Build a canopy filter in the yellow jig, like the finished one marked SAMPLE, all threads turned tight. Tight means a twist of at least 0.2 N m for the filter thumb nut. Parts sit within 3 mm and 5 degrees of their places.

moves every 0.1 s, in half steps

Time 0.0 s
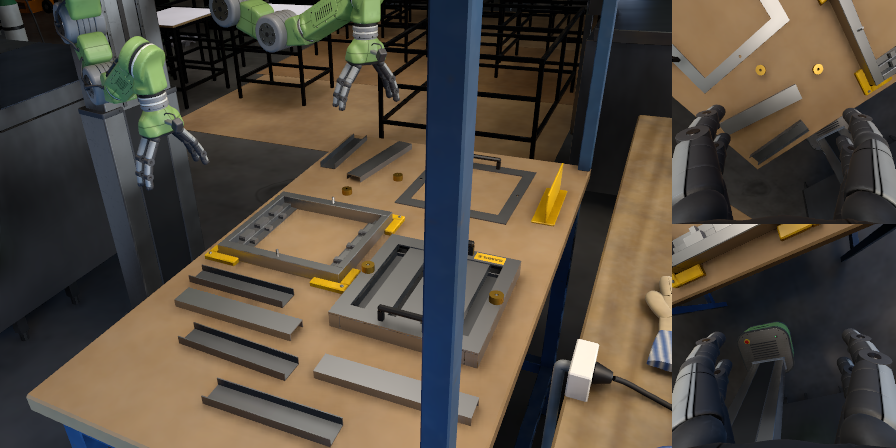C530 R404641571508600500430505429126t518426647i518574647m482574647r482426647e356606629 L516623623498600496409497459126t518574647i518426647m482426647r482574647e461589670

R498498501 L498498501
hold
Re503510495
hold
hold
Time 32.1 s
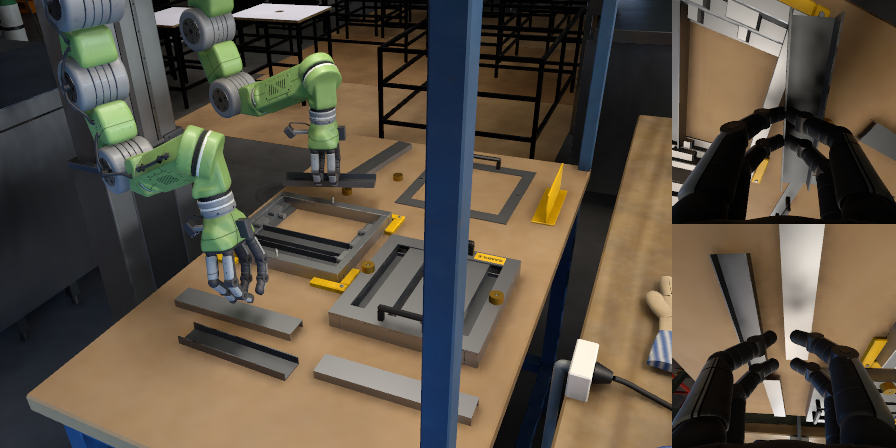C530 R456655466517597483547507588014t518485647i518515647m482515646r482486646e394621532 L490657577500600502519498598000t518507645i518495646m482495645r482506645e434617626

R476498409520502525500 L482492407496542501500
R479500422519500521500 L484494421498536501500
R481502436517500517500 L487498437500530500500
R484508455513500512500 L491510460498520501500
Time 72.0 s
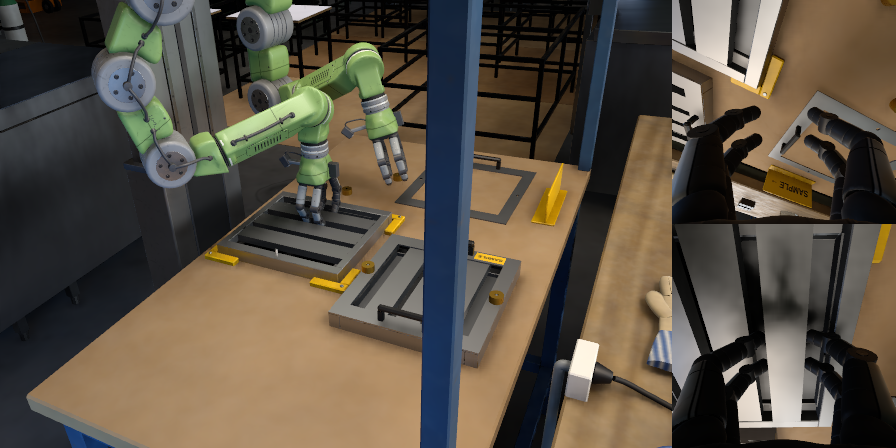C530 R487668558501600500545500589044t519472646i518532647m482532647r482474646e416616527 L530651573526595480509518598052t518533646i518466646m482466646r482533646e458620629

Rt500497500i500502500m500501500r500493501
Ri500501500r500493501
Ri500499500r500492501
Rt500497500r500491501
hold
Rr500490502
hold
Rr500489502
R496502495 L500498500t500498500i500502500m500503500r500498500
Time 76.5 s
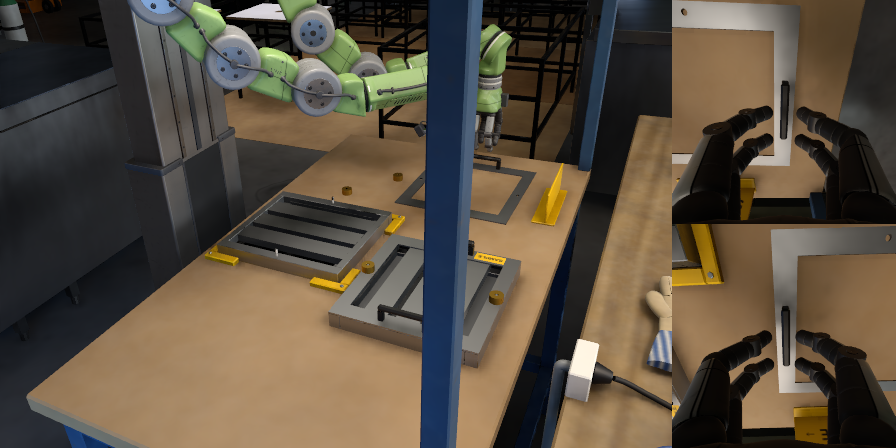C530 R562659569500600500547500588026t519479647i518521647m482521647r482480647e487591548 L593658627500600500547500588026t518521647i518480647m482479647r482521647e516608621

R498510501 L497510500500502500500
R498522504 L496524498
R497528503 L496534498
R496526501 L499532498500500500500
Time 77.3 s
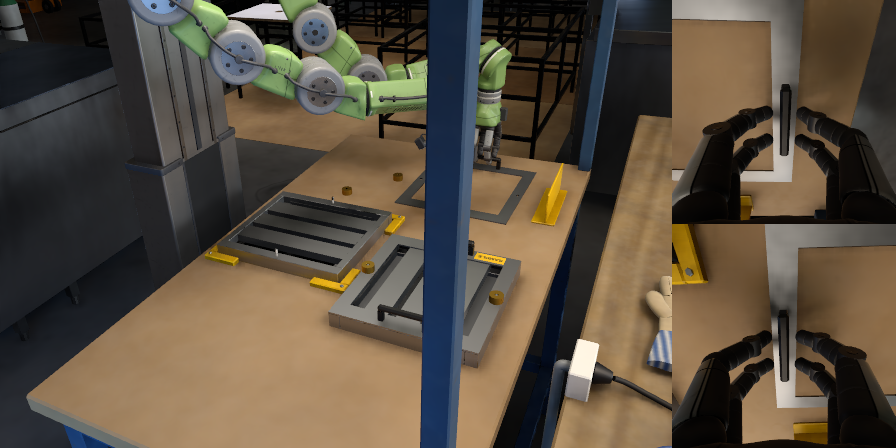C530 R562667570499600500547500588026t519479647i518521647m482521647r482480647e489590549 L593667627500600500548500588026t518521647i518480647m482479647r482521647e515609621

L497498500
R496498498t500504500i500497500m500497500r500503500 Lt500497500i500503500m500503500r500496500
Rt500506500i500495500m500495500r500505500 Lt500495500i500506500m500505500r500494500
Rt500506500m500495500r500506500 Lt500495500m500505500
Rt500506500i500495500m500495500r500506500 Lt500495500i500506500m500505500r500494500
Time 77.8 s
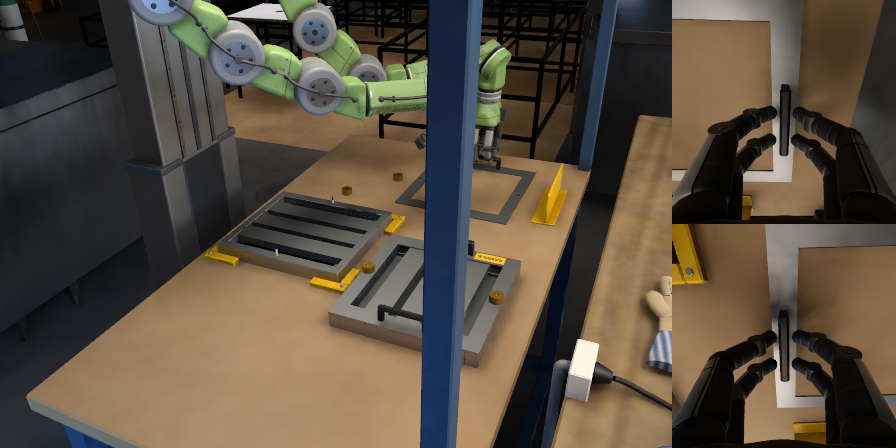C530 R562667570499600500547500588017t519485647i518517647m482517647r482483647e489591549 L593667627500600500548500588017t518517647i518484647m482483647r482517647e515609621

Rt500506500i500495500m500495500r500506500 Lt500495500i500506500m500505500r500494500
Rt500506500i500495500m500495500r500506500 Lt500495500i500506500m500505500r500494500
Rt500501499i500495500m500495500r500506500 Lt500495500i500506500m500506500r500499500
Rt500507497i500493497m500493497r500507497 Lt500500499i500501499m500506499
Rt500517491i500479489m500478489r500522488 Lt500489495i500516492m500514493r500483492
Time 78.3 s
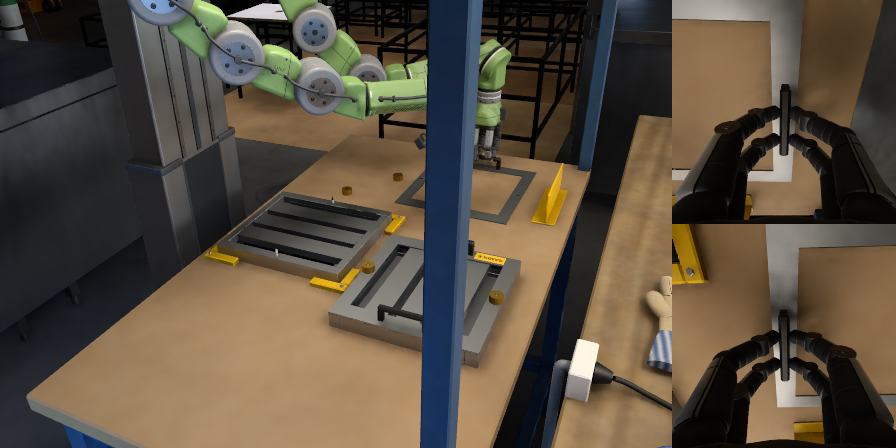C530 R562667570500600500547500588009t519488647i518513647m482513647r482488648e489590549 L593667627500600500548500588009t518513648i518488648m482488647r482514648e515609621

Rt500526486i500467480m500466479r500534478 Lt500479489i500529483m500527484r500468483
Rt500528483i500463476m500462475r500537475 Lt500471483i500538474m500536475r500459473
Lt500472484r500461474
Rt500527484m500463476 L496496498
Lr500462475
hold
R497494500 L496494498
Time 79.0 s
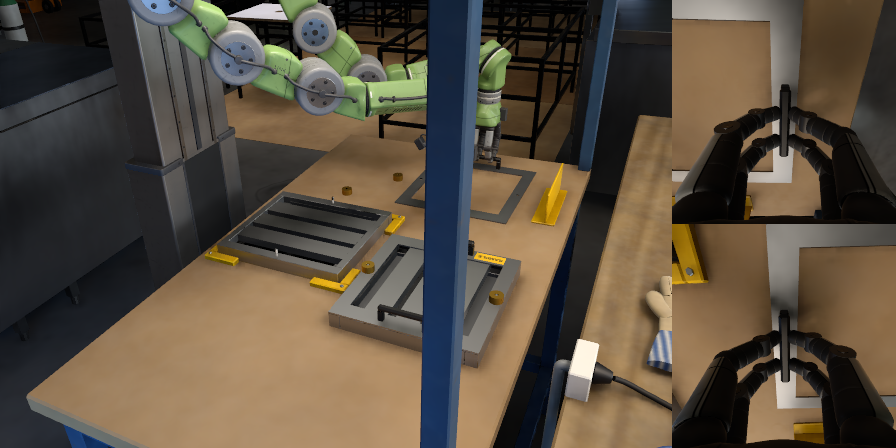C530 R562667570499600500547500588005t519491646i518512646m482512646r482490646e489591549 L593667627500600500548500588006t518511646i518490646m482490646r482511646e515609621

R497484500 L496484498
R497472500 L496472498
R496462501 L496462498
R496460501 L496460498
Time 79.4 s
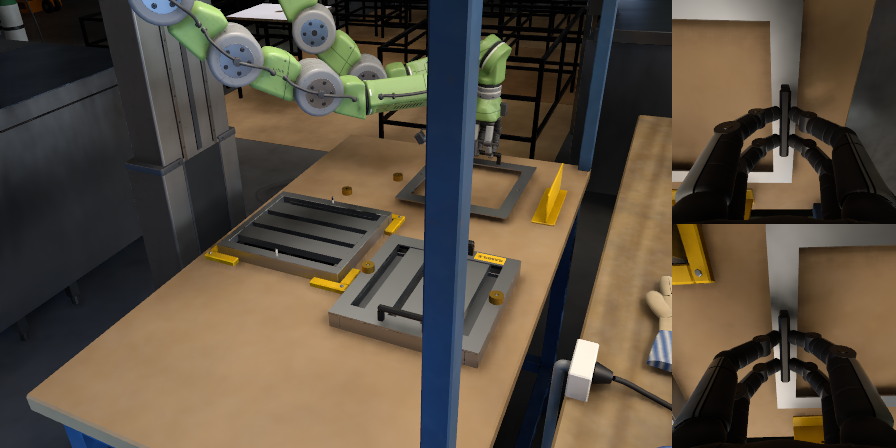C530 R562663570500600500547500588005t519490646i518512646m482512646r482490646e488591549 L593663627500600500548500588006t518511646i518490646m482490646r482511646e515609621

R496470501 L497472497
L497486497
hold
hold
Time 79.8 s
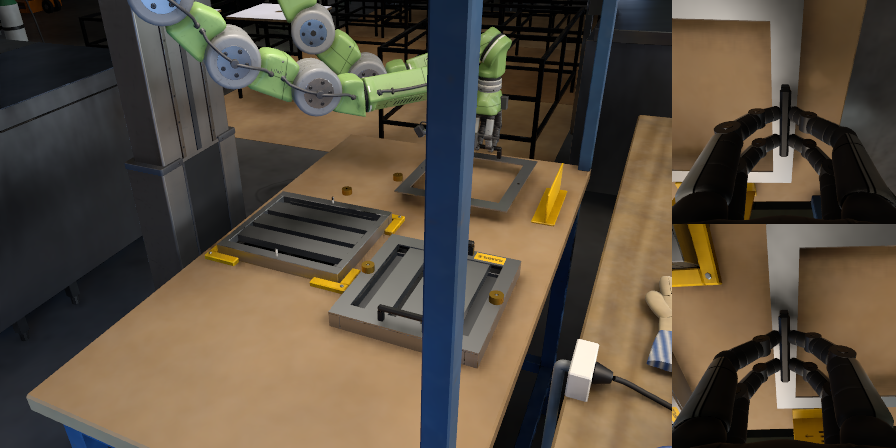C530 R562659570500600500547500588005t519490646i518512646m482511646r482490646e487591549 L593659627500600500548500588006t518511646i518490646m482490646r482511646e516608621

hold
R497496500 B492502500
B479506500
B463511500
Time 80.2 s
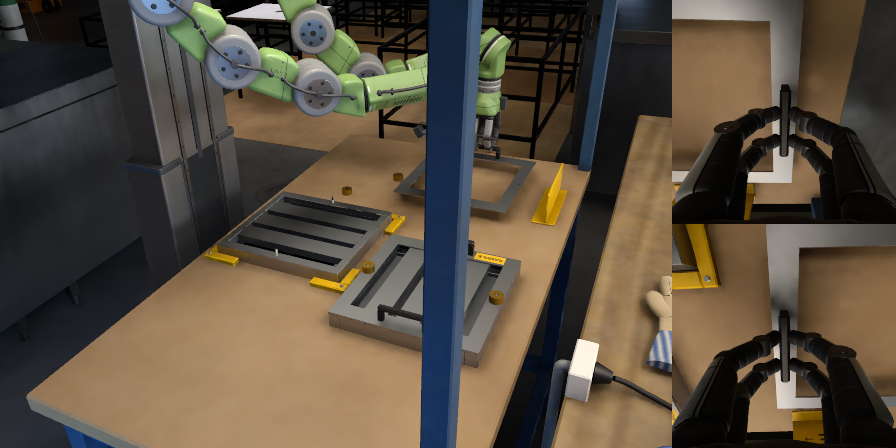C530 R560660571499600501547500588005t519490646i518512646m482512646r482490646e485591551 L591660628499600501548500588006t518511646i518490646m482490646r482511646e513608624

B452514500
B444516500
B442517500
B444516500
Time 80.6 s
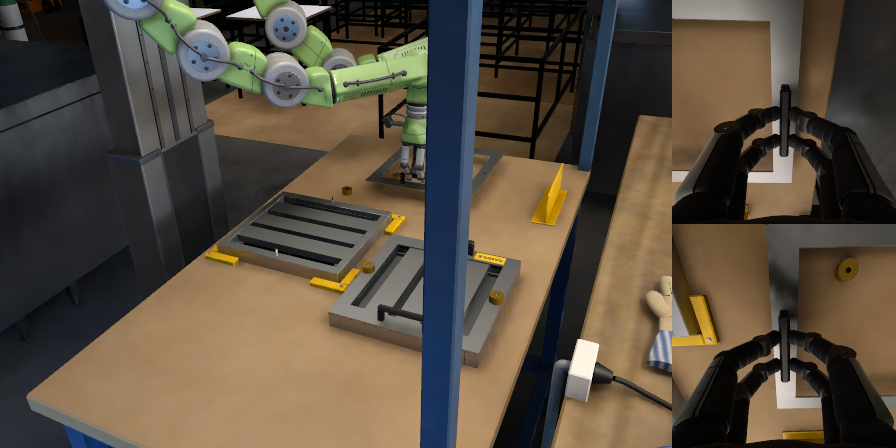C530 R545659586500600500547500588005t519490646i518512646m482511646r482490646e468591567 L576659643500600500548500588006t518511646i518490646m482490646r482511646e497608640

B452514500
B464510499
B479506499
hold
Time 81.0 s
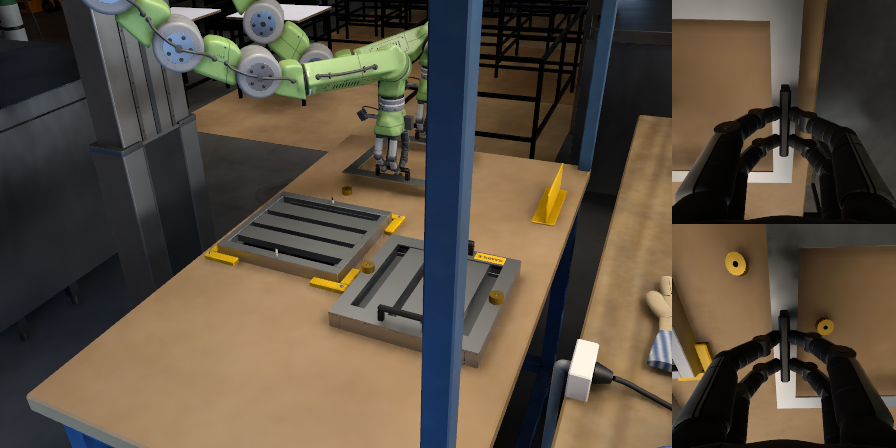C530 R530659600500600500547500588005t519490646i518512646m482511646r482490646e457591578 L561659657500600500548500588006t518511646i518490646m482490646r482511646e485608650

hold
hold
hold
hold
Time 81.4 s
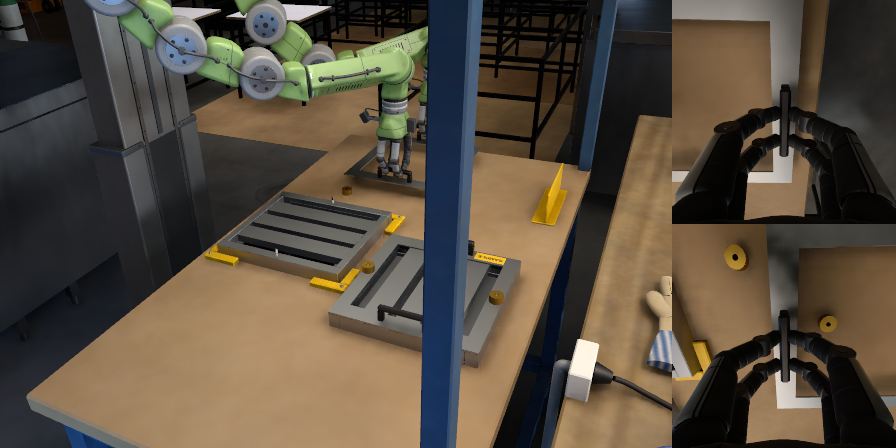C530 R532660598499600501547500588005t519490646i518512646m482512646r482490646e457591578 L563660655500600501548500588006t518511646i518490646m482490646r482511646e485608650

hold
Li500537476
hold
hold
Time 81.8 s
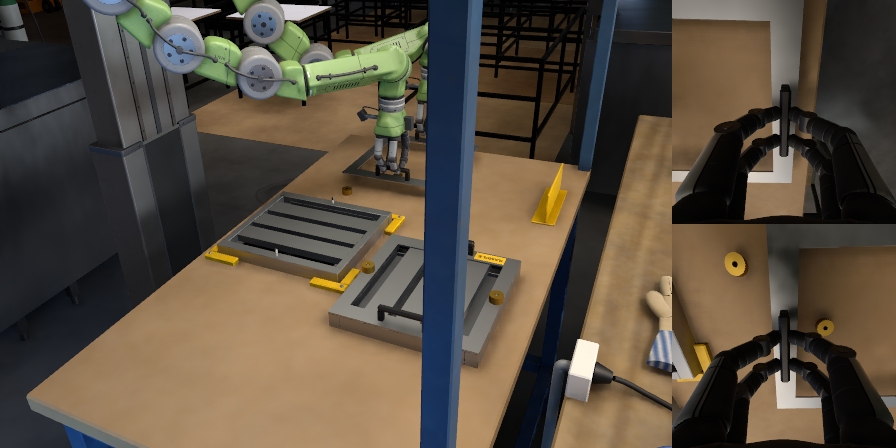C530 R531659600500600500547500588005t519490646i518512646m482511646r482490646e456591578 L561659656500600500548500588006t518511646i518490646m482490646r482511646e485608651

hold
R489496494500506500500 L497496487500504500500
R475492490499510498500 L491492478500508500500
R461490483500514497500 L487488467500514500500
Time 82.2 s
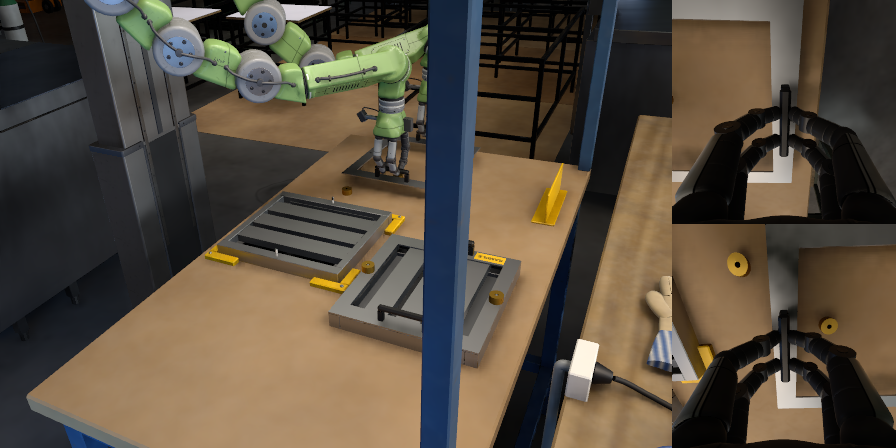C530 R529659598499600500550500587005t519490646i518512646m482512646r482490646e454593577 L562659654500600500550500586006t518511646i518490646m482490646r482511646e485608650

R452486479502518499500 L484486455500518500500
R442486474500522500500 L481484442500522500500
R437486470500526500500 L482484434500524500500
R434486470500528500500 L480484429498526501500
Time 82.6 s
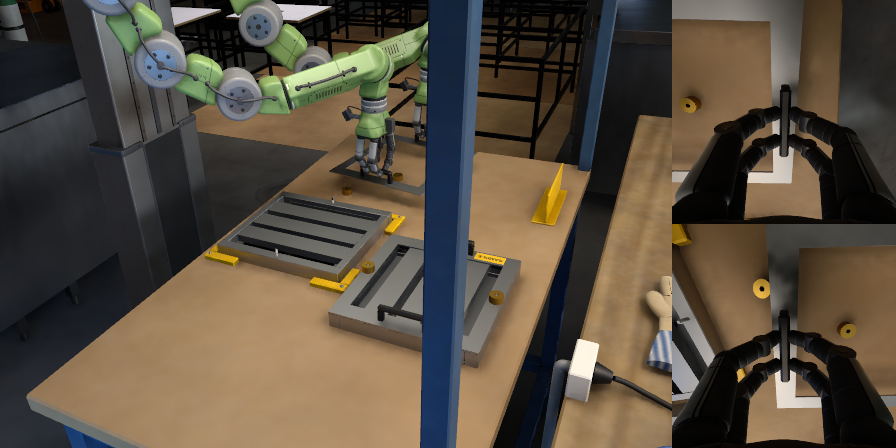C530 R519657593501600500562499578005t519490646i518512646m482511646r482490646e443601573 L559657643500600501562499578005t518511646i518490646m482490646r482511646e483609646

R435486472501528502500 L479484428498526501500
R435486472501528502500 L478484429500528500500
R437486473498528501500 L476484428500528500500
R437484473498528501500 L475484426500526500500
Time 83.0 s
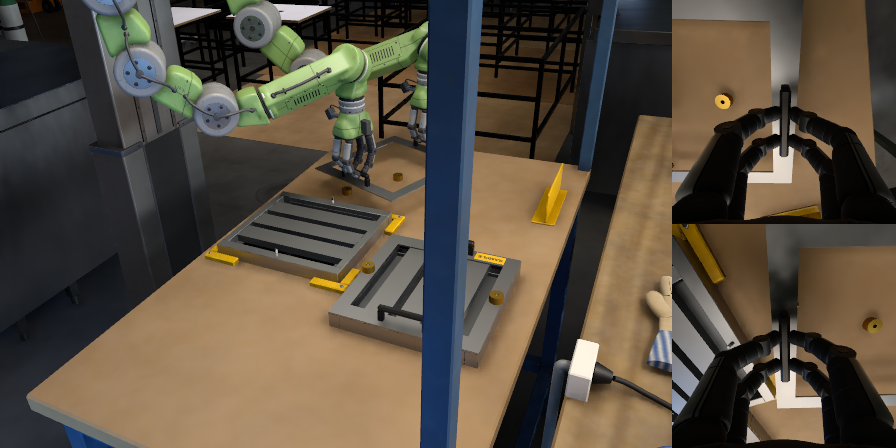C530 R507654588501600501574499567005t519491646i518512646m482512646r482490646e432607569 L556655631500600501575500566005t518511646i518490646m482490646r482511646e481609641

R438486475500528500500 L474484425498526501500
R439488473500528500500 L472486423498526501500
R441492475501528502500 L472490423500526500500
R442494476500528503500 L471494422500526500500
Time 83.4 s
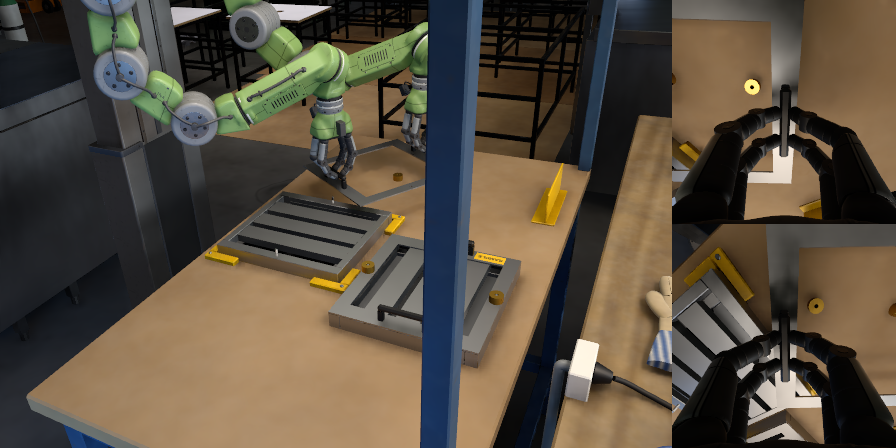C530 R495652582501600501586499551005t519491646i518512646m482511646r482490646e420611566 L551652615500600501586500551005t518511646i518490646m482490646r482511646e479609635

R443498475498528501500 L471494422498526501500
R445498477500528500500 L468496421498528501500
R446500478500528500500 L465496421499528498500
R446498478500528500500 L464496420499526498500
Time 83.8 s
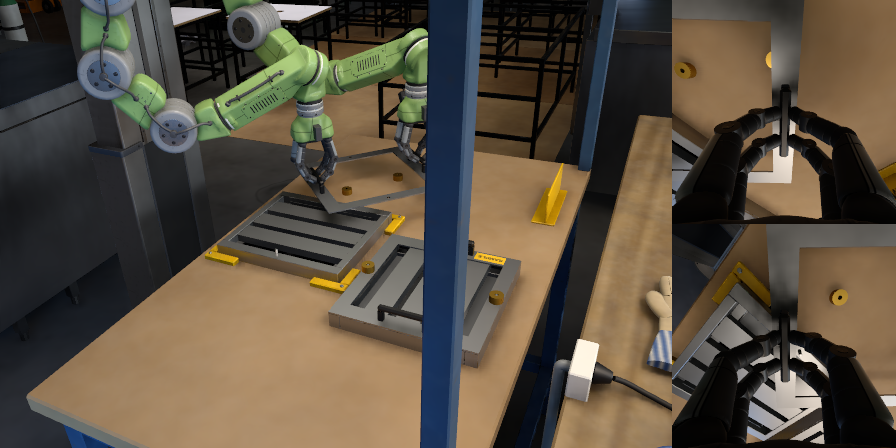C530 R483652577501600501595499531005t519491646i518512646m482511646r482490646e410613563 L544652597500600501595500531005t518511646i518490646m482490646r482511646e477608629

R446498478498528501500 L464496420500526500500
R449498478500528503500 L462496421498526501500
R450500480501528502500t500526485m500463475e452496491 L462496421498526501500
R453500480500528500500e452496491 L461496420500526500500
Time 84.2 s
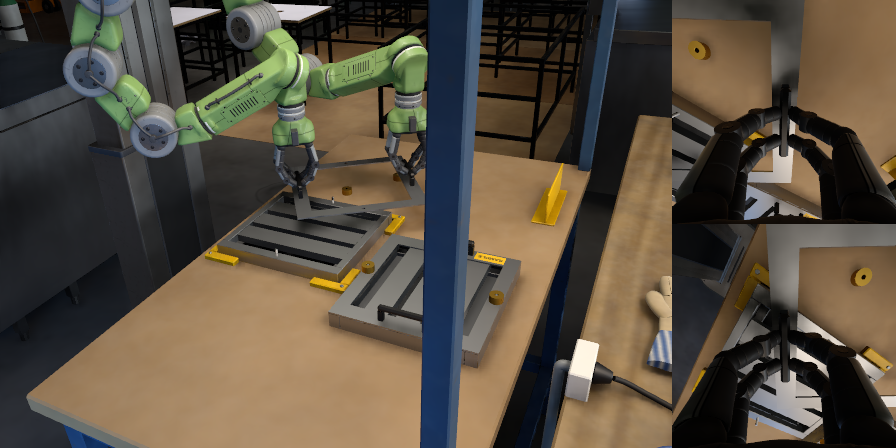C530 R473652573501600501599499512005t519491646i518512646m482512646r482490646e400613561 L537652580500600500599500512005t518511646i518490646m482490646r482511646e476607623

R454500482500528500500e455500494 L461496420499528498500
R454502482498528501500e458502495 L458498422499528498500
R457500482498526501500 L457496421499526498500
R459498480500526500500 L457494421500526500500
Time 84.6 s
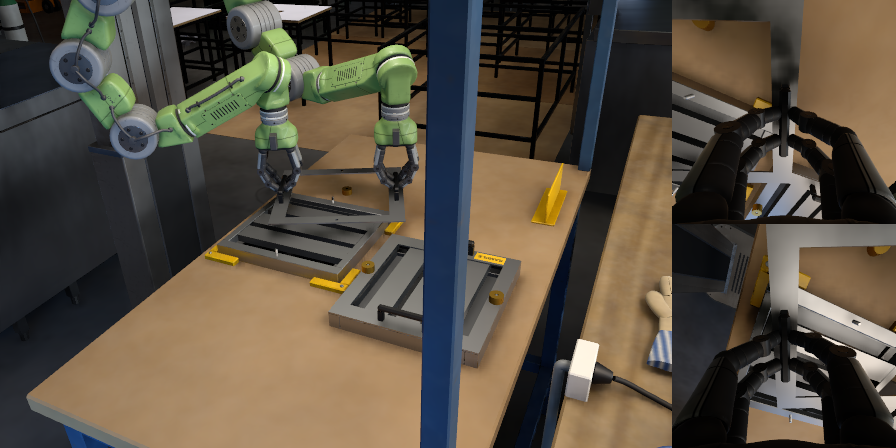C530 R465652569501600501600499495005t519491646i518512646m482512646r482490646e391613560 L530652565500600501600500495005t518511646i518490646m482490646r482511646e474605615

R460500482500528500500e460494498 L457496421498526501500
R462500481500528500500e462492499 L454496421497526500500
R463502482500526500500e465494499 L453496422499526498500
R466502482500526500500 L454498426499526498500
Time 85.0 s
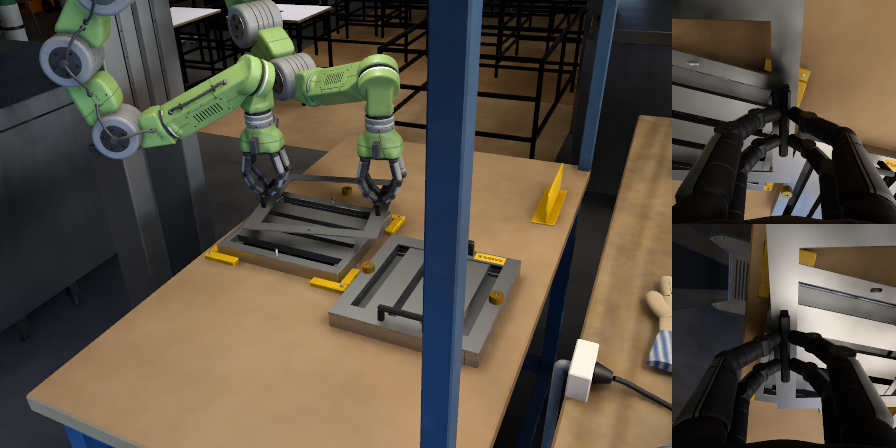C530 R457652564502600501596499474005t519491646i518512646m482512646r482490646e383613559 L519652546500600501596500473005t518511646i518490646m482490646r482511646e472602606

R470504484498524501500 L458500431497524500500
R474504486498522501500 L463500442497520500500
R479504489500518500500 L469500453499518498500
R483504493501512502500 L478500466499512498500
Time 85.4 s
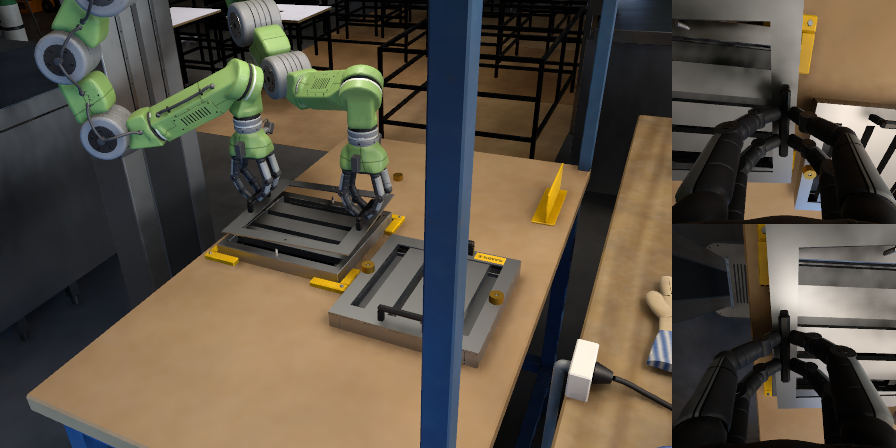C530 R452653560502600501591499459005t519491646i518512646m482512646r482490646e377613560 L511652534500600501591500459005t518511646i518490646m482490646r482511646e470598599

R489504496501508502500 L484498476500508500500
R492502499500506500500 L492496485498506501500
R494500500 L496496490497504500500
R496500501498502501500
